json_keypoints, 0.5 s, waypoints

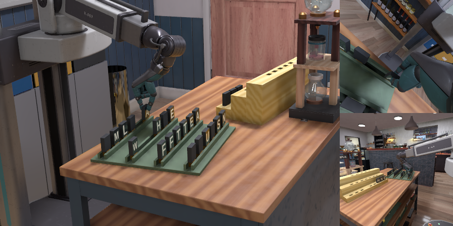R 465 -177 68, 6 0 -100, -100 -4 -6, 0, tips 15 37 122, 16 60 122, 6 33 78, -8 29 71, -16 30 61. Camera 1322 -1745 664, -42 85 -33, 90 42 -5
{"arm": {"points": [458.1, -177.0, 187.6, 475.1, -176.4, 68.4, 455.1, -177.2, 67.2], "thumb": [15.1, 37.1, 122.0], "index": [16.1, 59.8, 121.8], "middle": [6.3, 33.1, 78.5], "ring": [-8.1, 29.3, 70.5], "little": [-16.2, 30.0, 61.0]}}

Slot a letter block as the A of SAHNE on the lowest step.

{"arm": {"points": [459.2, -175.1, 211.5, 476.0, -175.3, 92.3, 455.7, -176.3, 91.1], "thumb": [16.3, 51.9, 116.5], "index": [17.9, 46.0, 118.0], "middle": [7.0, 31.5, 72.1], "ring": [-8.1, 27.9, 65.4], "little": [-16.2, 30.8, 58.2]}}
